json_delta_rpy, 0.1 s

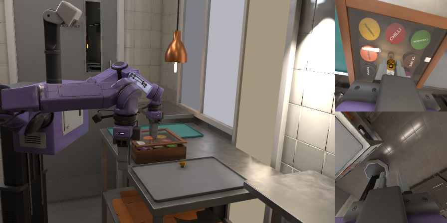R 454 -353 197, 0 0 -100, 6 -100 0, 32. L 421 275 98, 0 0 -100, 52 -85 0, 24. Base. Camera 695 -1203 561, -13 97 -22, 99 15 4

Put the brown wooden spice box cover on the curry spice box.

{"left": {"position": {"x": 0.3, "y": -0.1, "z": -3.8}, "grip": 0.15}}
